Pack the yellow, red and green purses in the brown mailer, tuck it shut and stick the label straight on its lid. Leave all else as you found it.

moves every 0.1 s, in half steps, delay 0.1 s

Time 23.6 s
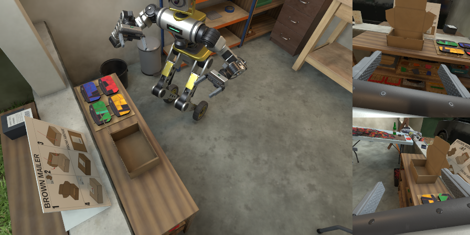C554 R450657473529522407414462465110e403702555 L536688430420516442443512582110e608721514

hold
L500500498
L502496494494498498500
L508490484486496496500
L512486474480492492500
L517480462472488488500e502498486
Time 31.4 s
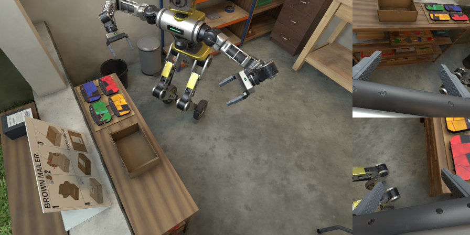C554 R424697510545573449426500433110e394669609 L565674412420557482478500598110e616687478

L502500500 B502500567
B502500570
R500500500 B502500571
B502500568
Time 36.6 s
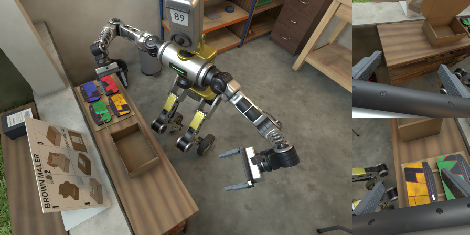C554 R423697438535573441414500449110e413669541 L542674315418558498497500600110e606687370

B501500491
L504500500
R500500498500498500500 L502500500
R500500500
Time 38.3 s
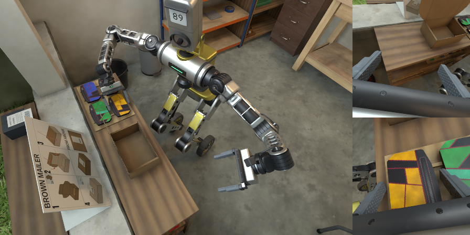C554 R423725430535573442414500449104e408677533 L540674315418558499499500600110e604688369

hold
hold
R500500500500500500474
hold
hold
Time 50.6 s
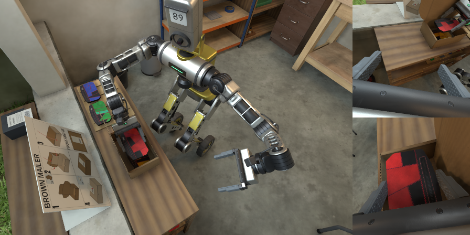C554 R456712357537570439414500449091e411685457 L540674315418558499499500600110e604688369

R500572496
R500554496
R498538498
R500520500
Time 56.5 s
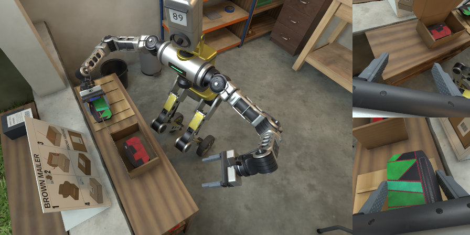C554 R404715414539565434414500449091e403683520 L525676315423564507511501599084e597681362

R552468495500498498500 L442504503498514492500e441508465
R574460493 L422506501496518488500
R582462481 L408506502494522486500
R577470463 L406506502496522486500
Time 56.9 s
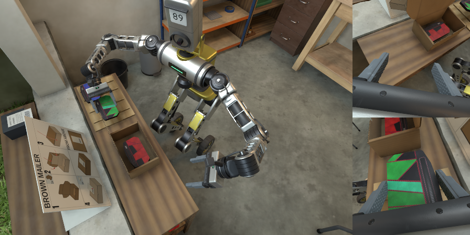C554 R417707412539564434414500449091e402682519 L510677316430570515524503597084e580682353

R569480443 L408508502496520488500
R561490427 L408508502496520488500
R557496417e490506406 L408506502496522486500e406462486
R554498413 L408506502496522486500e410448494
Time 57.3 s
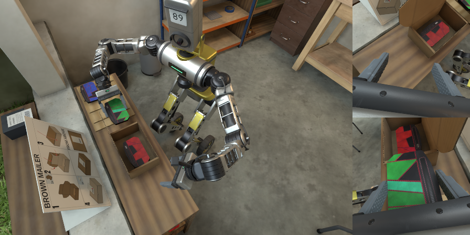C554 R432704398540564435414501448091e399684501 L490678317441577524540502592084e558676349

R552498413 L412506500496520486500
R551498415 L412506500496520488500
R551500415 L432506501496516492500
R552500413 L470502501
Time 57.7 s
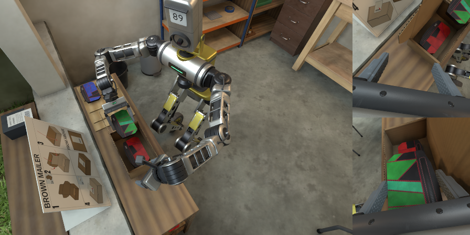C554 R444704379540564435414501448091e401684479 L470680317454583531555500584084e536664351

R554498411 L496502496498500500500
R552498411
R539500433 L500500500500500500500
R517500470
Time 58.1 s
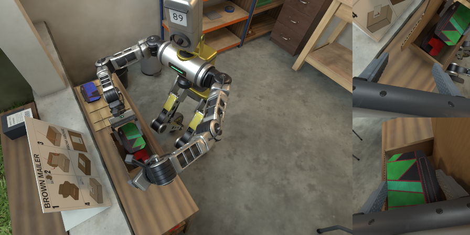C554 R455703360540564435415501448091e409684460 L468680317455584530556500583084e535663352

R502500494
hold
hold
R498538498 L492516506
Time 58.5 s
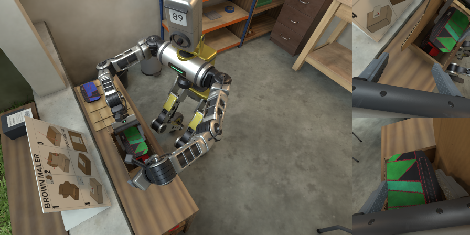C554 R456703358540564434414500448091e409684459 L468680317455584530556500583084e535663352

R498572494 L482532512
R498578492 L478540512
R498564496 L480538512
R498550498 L480538514
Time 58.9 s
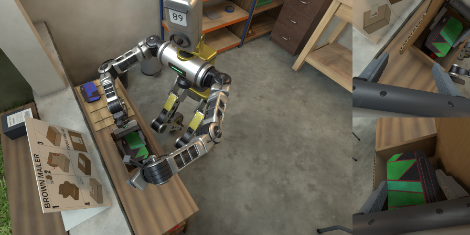C554 R456717357540564435414501448091e411691460 L465687320455584530556500583084e536669351

R500536500 L480536512
R502518500 L488520508
hold
hold
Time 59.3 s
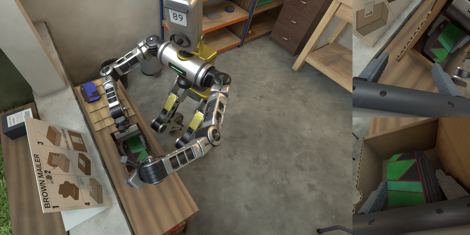C554 R456723356540564434414500448091e411693461 L462692322455584530556500583084e536673351

L500502498
L500502498500500500460
L500500500500500500460
L500500500500500500460
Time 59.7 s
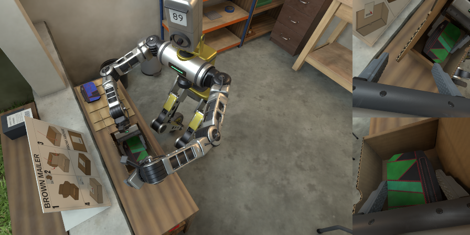C554 R456723356540564434414500448091e411693461 L462693322455584530556500583069e536673351

L500500500500500500460
L500500500500500500460
L500500500500500500485
hold
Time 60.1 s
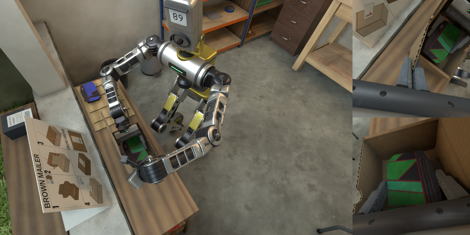C554 R456723356540564434414500448091e411694461 L462692322454584530556501583003e536673351

hold
R500506500502500502510
hold
hold
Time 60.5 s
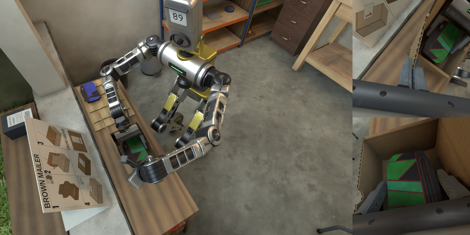C554 R456724356539565435414500448101e411693461 L462692322454584530556500583002e536673351

hold
R498482504
R494450508
R488428520
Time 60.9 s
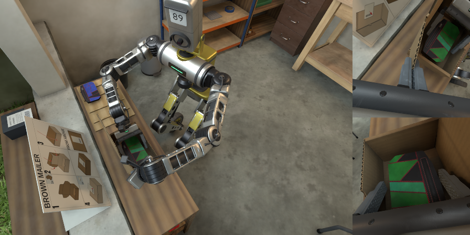C554 R455719357539565435414500448101e410691461 L462692322454584530556500583002e536673351

R479428540
R469434559
R463438567e465464563
R459444573502500500500e469466567
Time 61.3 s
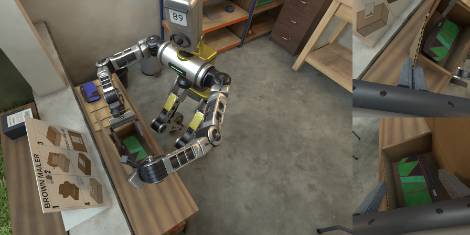C554 R449703369539565434414499449101e404684471 L462692322454584530556501583002e536673351

R457448575504500502500
R457450577506498502500
R455450577506498504500
R453450577506500504500
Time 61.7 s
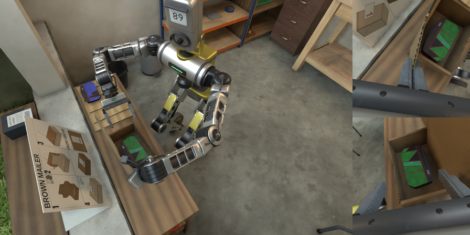C554 R440692386538567437414499448101e399678486 L462692322454584530556501583002e536673351

R453452575506500502500
R445458553506500502500
R432468517
R424476485
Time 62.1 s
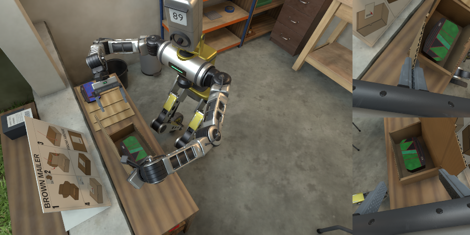C554 R428683397536570439414500449101e398674496 L462692322454584530556501583002e536673351

R421484465502498500500
R439498457
R471516459
R497532462
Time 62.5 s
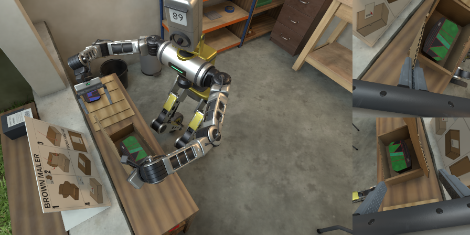C554 R415682389537571440415501448101e398673488 L462692322454584530556501583002e536673351

R513540462
R515532470
R508516488
hold
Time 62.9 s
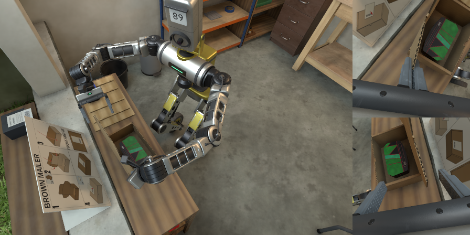C554 R418688383537571440415500448101e399676484 L462692322454584530556501583002e536673351

R500500500
hold
R500500500500500500460
R500500500500500500460
R500500500500500500460
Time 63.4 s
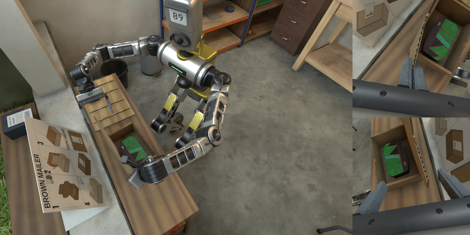C554 R418688384537571440415500448067e399676484 L462692322454584530556501583002e536673351

R500500500500500500460
R500500500500500500460
R500500500500500500471
hold
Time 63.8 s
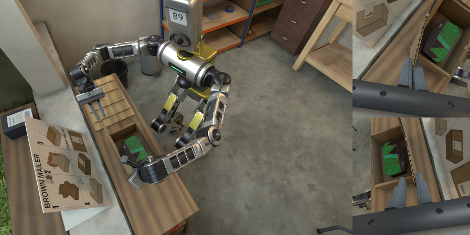C554 R418688384537571440414500448002e399676484 L462692322454584530556500583002e536673351

hold
R504502500500508500500 L500504502500494500500
R508500502500524500500 L502504506500482500500
R512500504500534500500 L504504510500474500500
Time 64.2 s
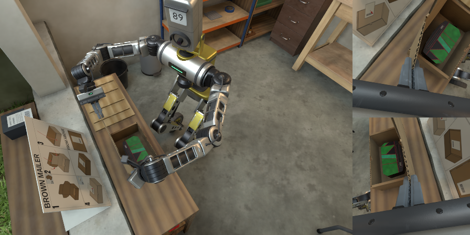C554 R418688384531571436410500456001e399675486 L462692322453584528551500586002e539674351

R514500504500536500500 L504504512500474500500
R514502504500536498500 L504504512500474498500
R514502504502538498500 L502502512500474498500
R516500502502538498500 L502504514502474498500
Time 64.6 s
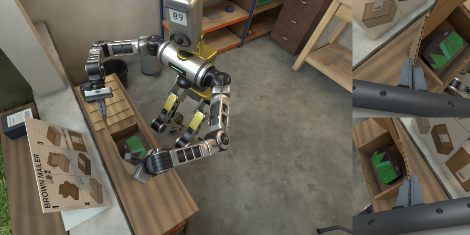C554 R421688385512570430401499483001e398673490 L463692325448583517533501595002e546679350

R514500500502536498500e500480492 L502504514500474498500
R514500500502536498500 L502504514500474498500
R514500498502538498500 L502504514500474498500
R514500498502538500500 L502504514500474498500
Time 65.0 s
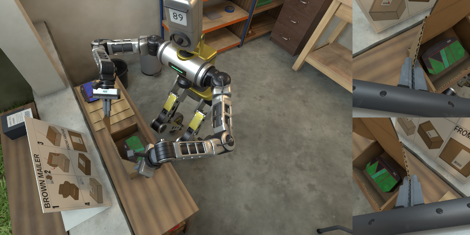C554 R424688385492570429401500511002e398670486 L464692327445583507513501599002e552681349

R514500496502536498500 L500502514500476498500
R514502496502536498500 L500502514500476498500
R514502496502538498500 L500504514500474498500
R514502494502538498500 L500504514500474500500
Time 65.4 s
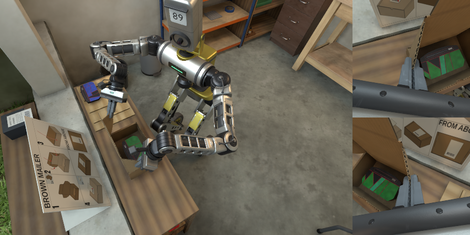C554 R427688384472570434408500539002e401667476 L464692330445584496493500600002e555682349

R512500492502536498500 L498504512502476498500
R512500492502536498500 L496502512502476498500
R512502492502536498500 L496504514500476498500
R512502492502536498500 L496504514500474500500
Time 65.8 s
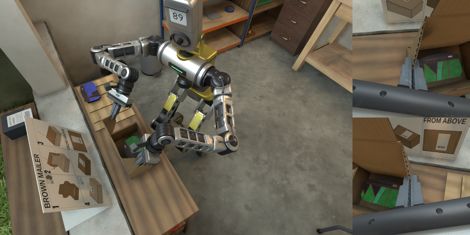C554 R430688382455570445423500563002e406664463 L464692333447584485473500596002e555682349

R512502490502538498500e533472447 L496504514500474500500
R508502492502528498500e527460466 L496502510500482500500
R502502498502512498500e512478488
hold
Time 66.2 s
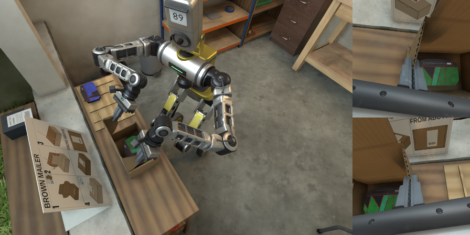C554 R432688381445570455437500577001e411659456 L463692335449583478461500592002e554682349

L498502502500500498500
R500502500
hold
R500502500500502498540
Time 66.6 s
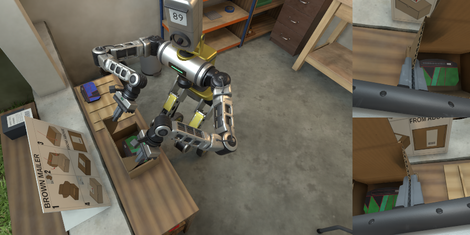C554 R432688381445570455436500577001e411659456 L463692335450584478460500592002e553682349

R500502500500502498540
R500502500502500498540
R500500500502500500515
R500498500500500500500
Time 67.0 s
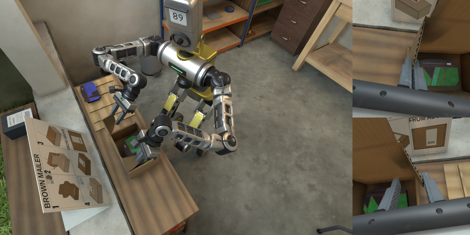C554 R432688381445571456437500578050e411659456 L463692335450583478460500592002e553682349

hold
R502500498 L500504500500500500500
R520500490500488502500 L500506508498490504500
R540500479500472504500 L500508514496476508500
R544506487498462504500 L504514516492478516500
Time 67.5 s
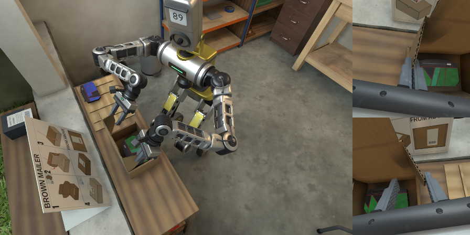C554 R435688380447570452432499573050e411659455 L463693336449582474455500589002e554683350

R540514503498462504500 L512520516486486524500
R534518515500462504500 L516526516485494530500
R528522520500462504500 L516528512483498530500
R524524522498462504500 L514528510482500528500
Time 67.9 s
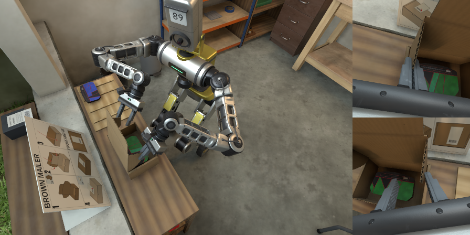C554 R443691381461568438414497551050e407662460 L466696339436566460446500584002e568690352

R522526520498462504500 L514528510482502526500
R520528520500464504500 L514530508482504526500
R516526520500464504500 L512530508482506526500
R509504536500462504500 L508522506488506516500
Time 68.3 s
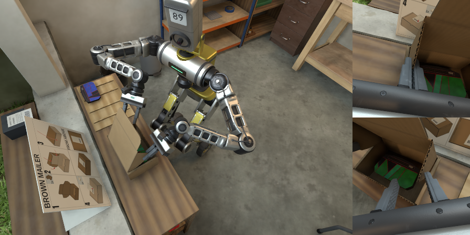C554 R448697385478567429403494525050e403667470 L469702340423542452448501585002e583696359

R497474552498462504500
R481448538498464504500e482474590
R466434511500468504500
R456424485500468504500
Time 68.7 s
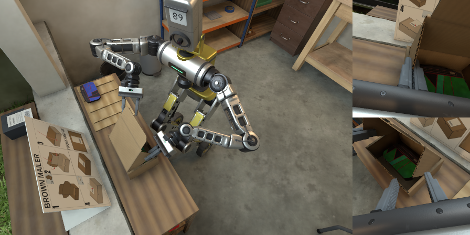C554 R446690394496566425400490497050e399663488 L469703341420536452449502586002e584697359

R449418471500468504500
R453420465500470504500
R463428459500472504500
R493450444500474504500
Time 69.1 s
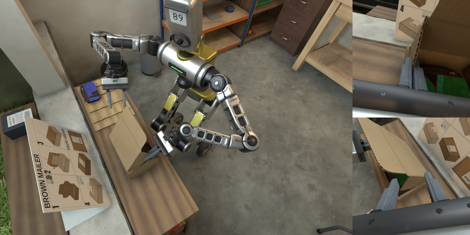C554 R435673387512566426404488474050e399659488 L470703341420536452449502586002e584697359

R525474428498476504500
R547492415498480504500
R556500411500482502500
R560502413500484502500
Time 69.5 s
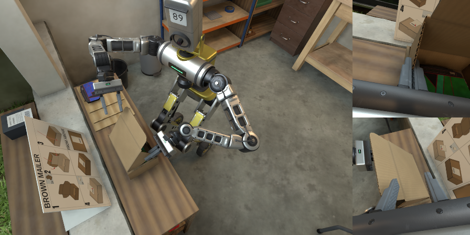C554 R441667371523566429410486458050e404657469 L470703341420536452449502586002e584697359

R559504419498484502500e543488419
R551512451498488502500e527496454
R540522489
R532530511
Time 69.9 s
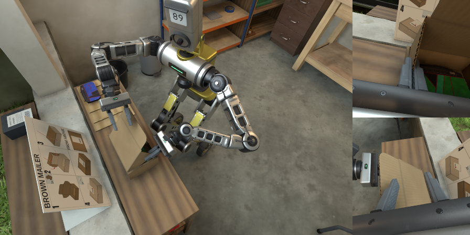C554 R453669357530566431416485449050e410656458 L470703341420536452449502586002e584697359

R532532517
R526540516
R520550512
R506556504
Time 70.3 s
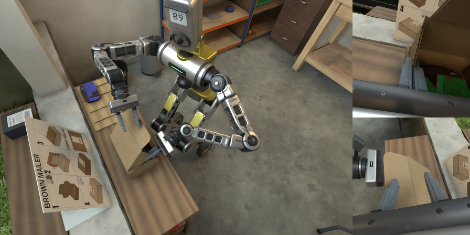C554 R459675360529565430415484450050e409659459 L470704341419535452450502586002e585697360

R494558496
R482554490
R476546486
R478532488
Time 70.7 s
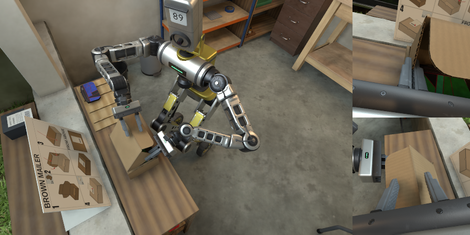C554 R458685360530565431415485449050e408664460 L470704341420536452450502586002e584697360

hold
hold
R494510498
R494510498502500502478
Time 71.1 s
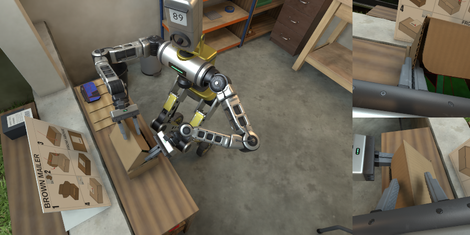C554 R457687359530565431415485449050e408665460 L470704341420536452449502586002e584697360

R492508498
R486504500500498504500
R490504502
hold
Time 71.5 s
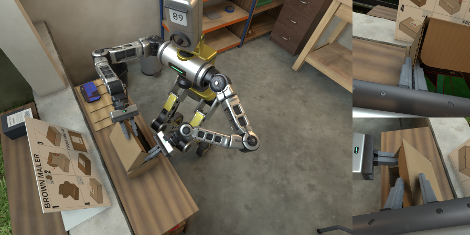C554 R456688359531565431416484447029e407666460 L470704341420536452449502586002e584697359

L502504500
hold
L502504500504500500512
hold
hold
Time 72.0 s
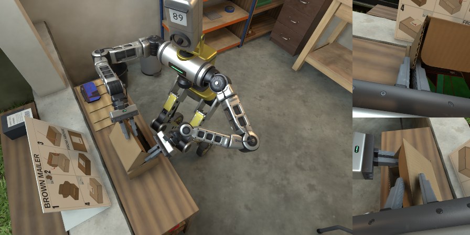C554 R456688359531565431416484447029e407666460 L470704341420537452449501586014e584697360

hold
L500498502
L520486516
L547474531500500498500
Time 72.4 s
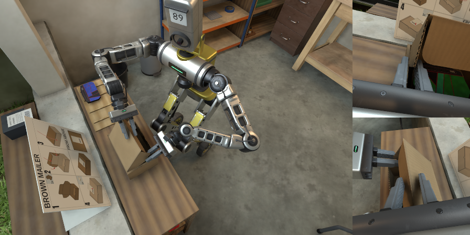C554 R455688359531565431416484447029e407666460 L472703342420537453449500586014e586696360

L556466513502508494500
L548460481506520490500
R504514506496502510500 L531460469508528488500
R512524510488502520500 L514462478506532490500
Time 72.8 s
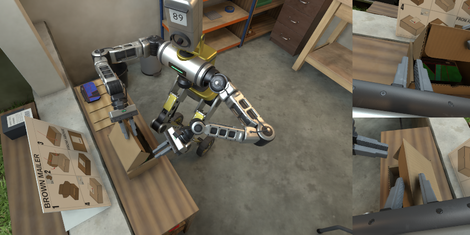C554 R456688359529565430417481448029e407665461 L482695341418544464460501592014e598681363

R514530512486500526500 L496470490504532492500
R514532512484500528500 L482476498502534494500
R514534512484500528500 L476482506502534494500
R514536512484500526500 L474486510502534494500
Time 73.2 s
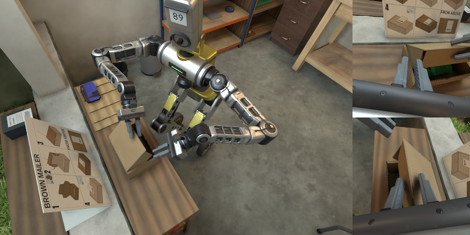C554 R460694362516560422423458452029e407666461 L479689340414549486485500599014e595680360

R512536510484500526500 L472496514500536494500
R510536508484502526500e504518490 L472504518500536494500
R508536506484502526500 L468518527500534496500
R508536506486500526500 L465534533500534496500
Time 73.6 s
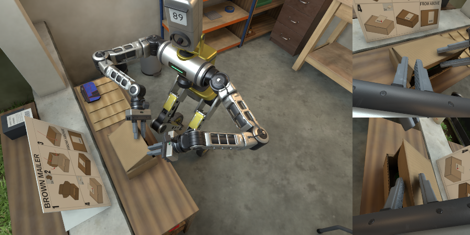C554 R463700364504552415433438459029e407670460 L473689345415553510512500599014e585684356

R506526504490500518500 L463544537500534494500
L465540537498532494500
R498504500 L476526524498522496500
hold
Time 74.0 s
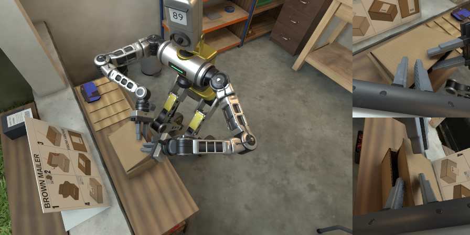C554 R464703364500548412438431462029e408673459 L466698352422556528534500594014e575690354

L500502500
hold
hold
hold
R498502500502500500513
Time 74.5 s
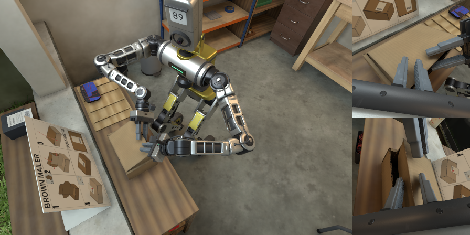C554 R464703364500548412438431462029e408673459 L466698352422556528534500594014e575690354

hold
hold
hold
hold
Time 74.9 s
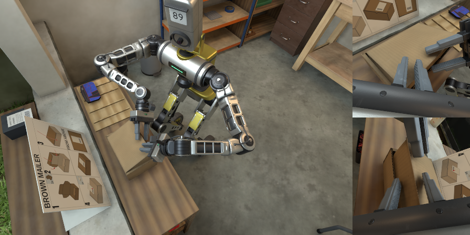C554 R464704364501549413438432461042e408673459 L466698352422556528534500594014e575690354

hold
hold
hold
R500500498500500500497
R500500498500500500496
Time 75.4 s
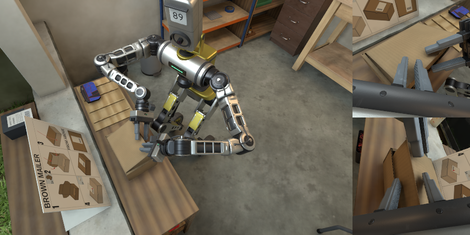C554 R464704364501549413438432461042e408673459 L466698352422556528534500594014e575690354

R500502500500500502510
R500502500500500500503
R502488510500500500500 L498506500
R505458538 L496520500500498500500
